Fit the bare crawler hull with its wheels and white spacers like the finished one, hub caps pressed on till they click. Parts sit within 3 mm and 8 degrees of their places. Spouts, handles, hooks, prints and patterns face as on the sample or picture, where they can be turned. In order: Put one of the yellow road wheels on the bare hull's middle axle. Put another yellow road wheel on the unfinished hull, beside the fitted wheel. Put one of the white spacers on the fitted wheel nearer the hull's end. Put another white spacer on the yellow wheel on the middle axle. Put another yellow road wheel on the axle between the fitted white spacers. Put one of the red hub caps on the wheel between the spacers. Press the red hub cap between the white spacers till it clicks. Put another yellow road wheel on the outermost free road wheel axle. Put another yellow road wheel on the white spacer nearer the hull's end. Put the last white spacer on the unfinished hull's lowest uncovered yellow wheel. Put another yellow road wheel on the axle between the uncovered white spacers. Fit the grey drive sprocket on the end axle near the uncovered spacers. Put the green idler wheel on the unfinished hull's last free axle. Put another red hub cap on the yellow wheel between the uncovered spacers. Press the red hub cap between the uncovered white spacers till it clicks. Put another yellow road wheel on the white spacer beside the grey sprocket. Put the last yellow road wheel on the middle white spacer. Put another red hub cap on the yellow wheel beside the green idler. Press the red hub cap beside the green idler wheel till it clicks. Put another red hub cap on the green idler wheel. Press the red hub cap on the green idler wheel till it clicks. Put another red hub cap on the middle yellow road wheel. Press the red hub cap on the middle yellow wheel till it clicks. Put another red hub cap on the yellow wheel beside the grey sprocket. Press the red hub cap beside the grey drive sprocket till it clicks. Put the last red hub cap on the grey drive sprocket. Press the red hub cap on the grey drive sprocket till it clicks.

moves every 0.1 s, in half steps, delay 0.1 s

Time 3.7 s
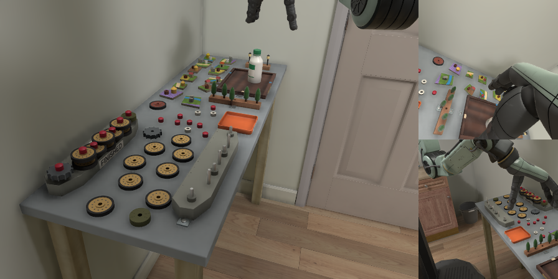C530 R546550507500600500419500559115t519487648i527625649m505626650r484626645e579521412

hold
E497490
E489466
E480440
E475427
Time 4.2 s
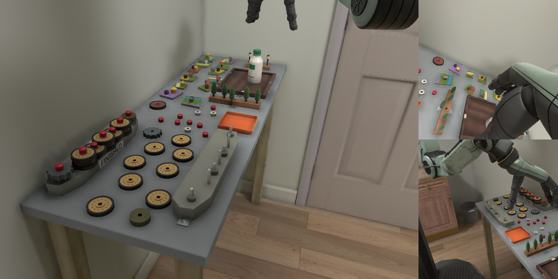C530 R546550507500600500419500559115t519487648i527625649m505626650r484626645e579521412

E478438
hold
hold
hold
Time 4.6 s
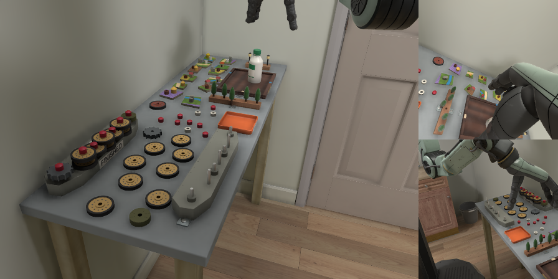C530 R546550507500600500419500559115t519487648i527625649m505626650r484626645e579521412

hold
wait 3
R500502500
R500512500e500512500
R500528500e500530500
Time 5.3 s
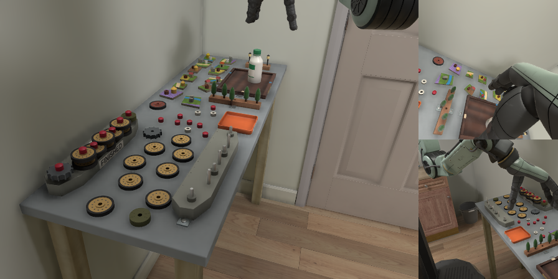C530 R546551507500600500419500559115t519487648i527625649m505626650r484626645e579521412

R500542500e500542500
R500550500e500544497
R500550500e500542497
R499544498e500542497
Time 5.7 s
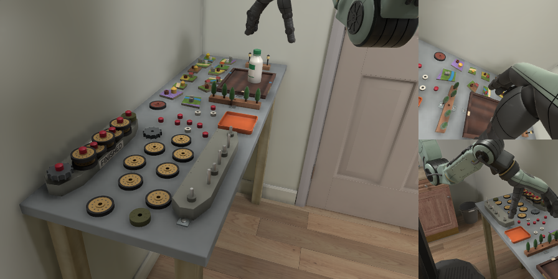C530 R546561507500600500419500559115t519487648i527625649m505626650r484626645e579529412

R499542498e500542500
R500540500e500542500
R500542500e500542500
R500540500e500542500
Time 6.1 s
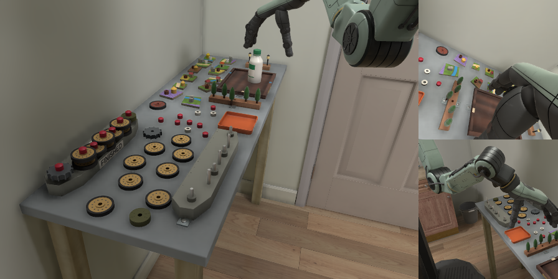C530 R546570507500600500419500559115t519487648i527625649m505626650r484626645e579539411

R500538500e500542500
R500534500e500540503
R500524500e500534503
hold
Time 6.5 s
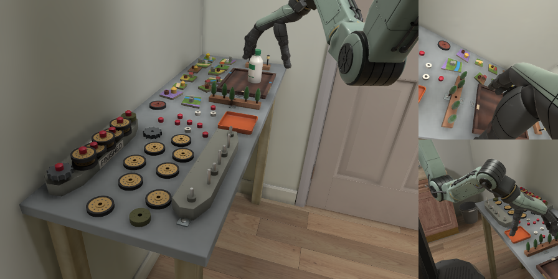C530 R546579507500600500419500559115t519487648i527625649m505626650r484626645e579548412

hold
hold
hold
hold
Rm500498500
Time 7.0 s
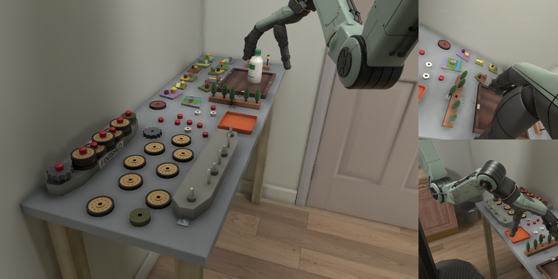C530 R546579507500600500419500559115t519487648i527625649m505626650r484626645e579550412

Ri497500500m500477498r500488501
Ri495500500m501448482r500451492
Ri493500499m502435455r502429465
Rm502451449r503438437
Rm502478462r503470443
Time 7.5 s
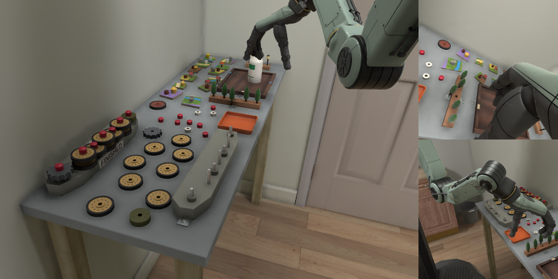C530 R546579507500600500419500559093t519487648i523624649m506575632r483579637e579550412

Rm501495484
Rm501498492r500500491
Ri499500500m500500495r500500498
R495496494t500503501i500497500
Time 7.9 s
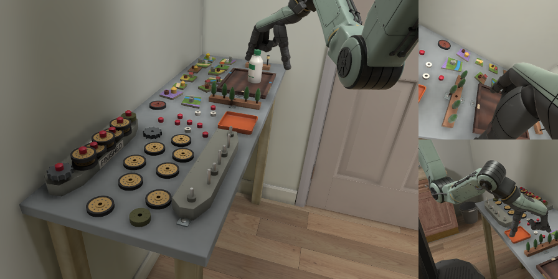C530 R546579507500600500419500559081t520487647i520621650m508553594r486548581e579550412

R487492482500498500500t500507501i500494500m500500498
R474490465500494500500t500510501i500491500
R457492445500490500500t500511501i500490500
R445496429500488500500t500511500i500490500
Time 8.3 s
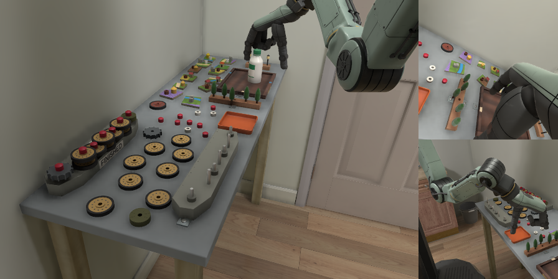C530 R543577503500600500418500557071t520494649i520614650m508553590r486548580e578551409

R440500422500488500500t500511500i500489498
R439500423498488501500t500510500i500489492
R439500423498488501500t500508498i500491489
R440500422498488501500t500509491
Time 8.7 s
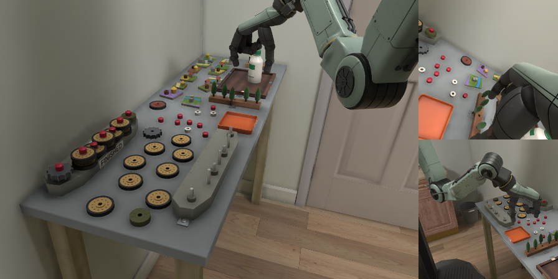C530 R531577486500600501413500550050t520507649i520599648m508552590r486548580e575555399

R440502422498488501500t501509487i500498495
R438502422498488501500t501510498i501493498m500500498r500500498
R438500422500488500500t500497503i501499498m499500500r500500499
R439500423498488501500t500500497m500500501
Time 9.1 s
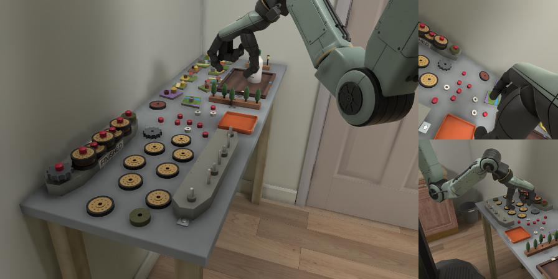C530 R515577467500600501409500541033t521519641i521591638m508552589r486549579e574558386

R440500422498488501500t500506494i500498500m500500499
R440500422498488501500t500516492i501489499m501500496r500500497
R440500422498488501500t500500496i500501499m500501500r500500501
R438500422498488501500t499499500i500499499m500500501r501500500
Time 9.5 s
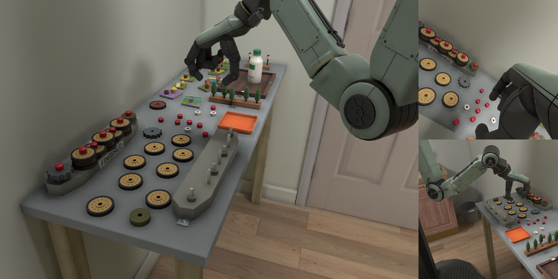C530 R503577452500600501406500533027t521524637i521588637m508552588r486549579e574559381

R438500422498488501500t500491499i499508500m500500503r500500502
R439500423498488501500
R440500422498486501500
R440500422498486501500
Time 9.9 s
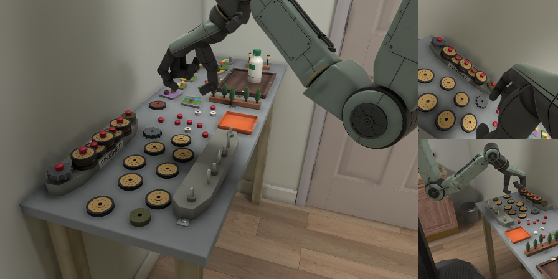C530 R488577432501600500403501523034t521520635i521593637m508552590r486548579e572559376

R439502423498488501500
R439512423498488501500
R440526422500488503500
R442538424500488503500
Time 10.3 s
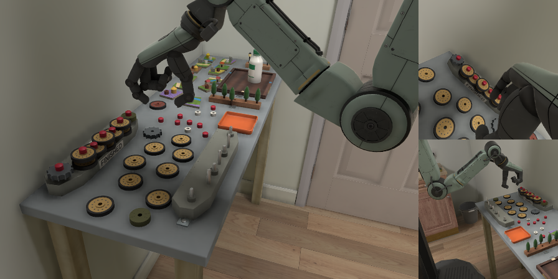C530 R476578417501600500401501515035t521519635i520593637m508552590r486549579e570559375

R444546430498490501500
R454544444498492501500
R470536462500494503500
R484530482500496503500
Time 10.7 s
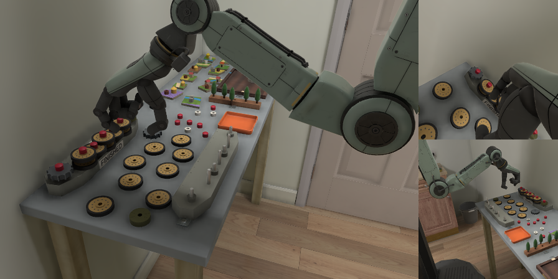C530 R464587401501600500400501507035t521519635i520593637m508552590r486549579e569559373

R496530495
R500534500
R501534502
R501534502
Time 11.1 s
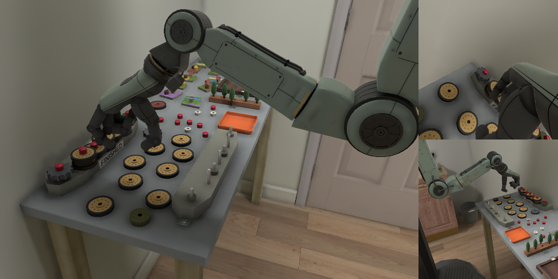C530 R462595399500600500400500505035t521519635i520593637m508552590r486549579e570560372

R500534500
R500534500
R500534500
R500524500
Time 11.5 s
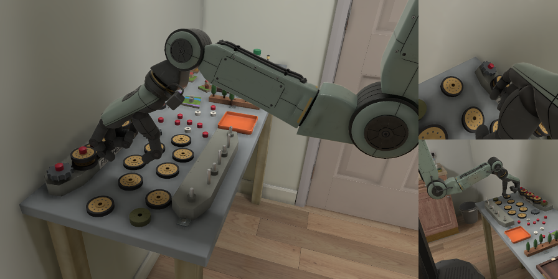C530 R462602399500600500400500505035t521519635i520593637m508552590r486549579e572560371

hold
hold
R500502500
R500522500
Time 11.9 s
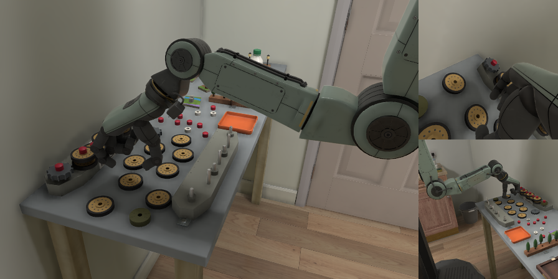C530 R462605399500600500400500505035t521519635i520593637m508552590r486549579e572560371

R502544499
R502546499
R500538500t500502496i500499497
R500528500t501506494i501496494
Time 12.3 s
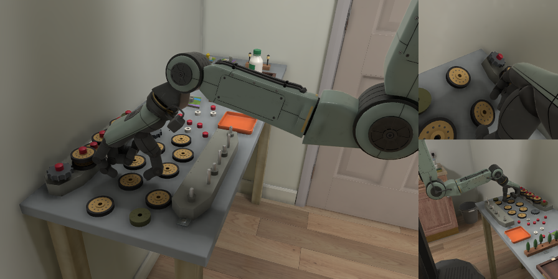C530 R462613399500600500400500505035t521519635i520593637m508552590r486549579e573560371

R500520500i501496494
R502514499t501504497i501495497
Rt500499502i500498501
Rt499500502i500496501m500500497r500500498
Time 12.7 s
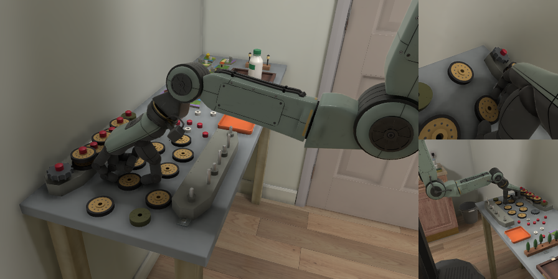C530 R462616399499600500400499505029t522524629i522591630m508552590r486549579e573560371

R503508498t499503502i500494501m500499496r500500496
hold
Rt500504499i501494498m500500496r500500496
R504504499m500500496r500500497
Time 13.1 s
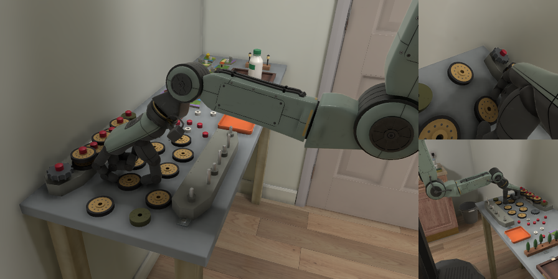C530 R462616399499600500400499506029t521523631i522590632m508552586r486549576e573560371

R504498499
R507488502m500500496r500501497
R515476504500498500500
R535462507500492500500i501496499m500500496r500501497
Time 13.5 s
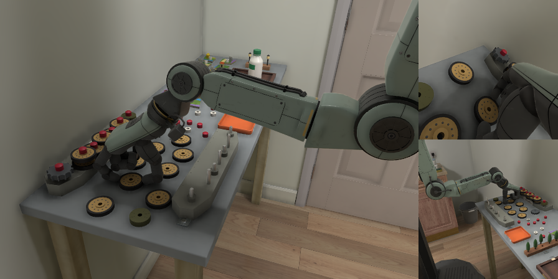C530 R463615399500600500400500505029t521523630i522589631m508552582r486549573e574560370

R555452511500488500500t501505499m500500496r500501497
R575448517500486500500
R586448519499484498500t501506498i500495499m500501498r500501498
R591454520500482497500
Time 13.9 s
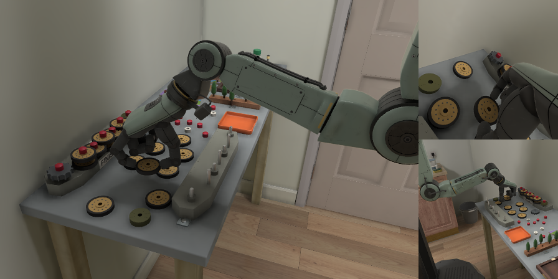C530 R477604402499600500400499496029t522523630i522589631m508552577r486550569e583560366

R591464520500482497500
R591478520499482498500
R589492519499482498500
R579502516500484497500
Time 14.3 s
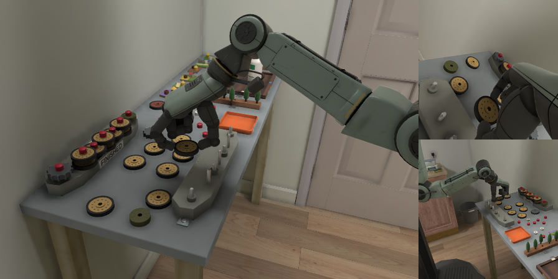C530 R497597406499600500402499482029t522523630i522590631m508553576r486551568e590560360

R565506514500486497500
R543510511
R522512506500496497500
R508508501
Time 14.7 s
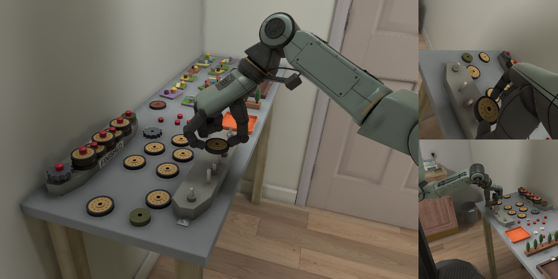C530 R508598409499600500403499475029t522523630i522590631m508553576r486551568e591559356

hold
hold
hold
R500500503
R499500506
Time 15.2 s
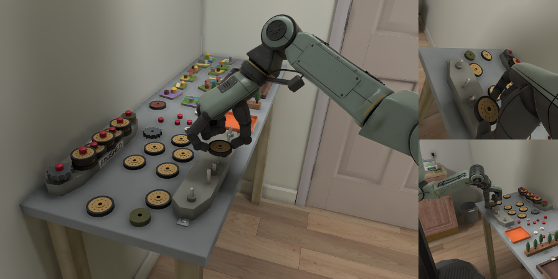C530 R510599409500600500403500474029t522523630i522590631m508553576r486551568e591559356

hold
R501502502
R500508500
R500512500
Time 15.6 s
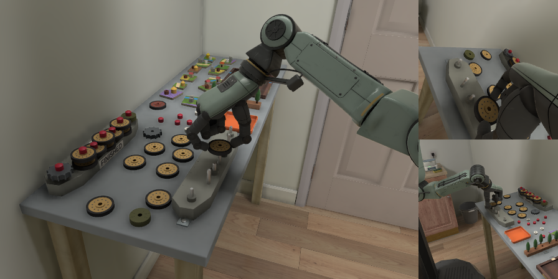C530 R510599410500600500403500474029t522523630i522590631m508553576r486551568e590559357

R500514500
R500516500
R500518500
R500518500
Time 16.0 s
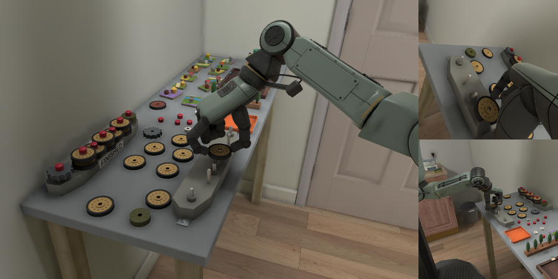C530 R510603409500600500403500474029t522523630i522590631m508553576r486551568e591559356

R500518500
R500518500
R500516500
R500512500t500504499i501496499m500501500r500501499
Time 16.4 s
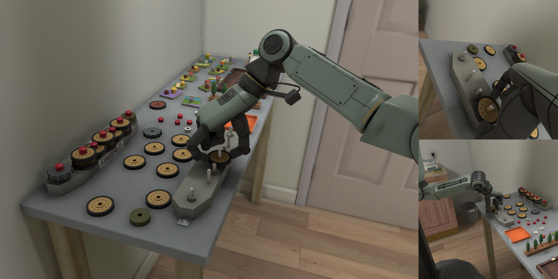C530 R510607409500600500403500474029t522523630i522590631m508553576r486551568e591559356

R500508500t500501500i500499500r500501500
R500506500t500500501i500500501m500499500r500499500
Rt499499502i499500502m500499500r500499501
Rt498499502i500501503
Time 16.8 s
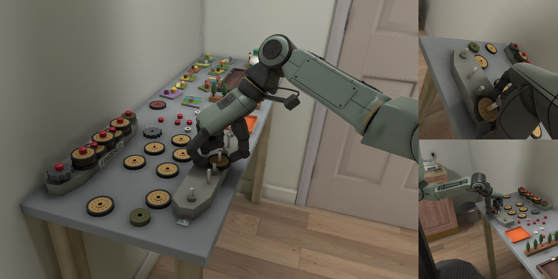C530 R509609409500600500403500474030t522523630i522590631m508553576r486551568e591559355

Rt499499503i499501503
Rt499500501
Rt500500501i499502502
Rt499500501i499503503
